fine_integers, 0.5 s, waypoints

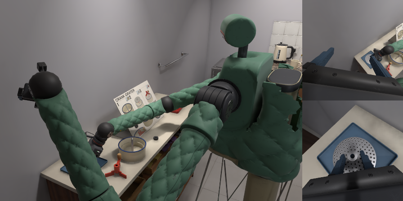R 683 438 24, 29 54 -79, 88 -47 0, 45. L 568 671 496, 80 -31 -51, -52 -78 -35, 110. Camera -222 1087 834, 53 -75 -39, -81 -58 0
68253,43778,2382,-23080,-13862,-7946,4477,56799,67062,49639,-25008,10429,-15450,11000

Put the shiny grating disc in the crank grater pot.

68307,43694,4178,-23074,-13849,-7967,1413,56799,67072,49632,-24993,10434,-15454,11000
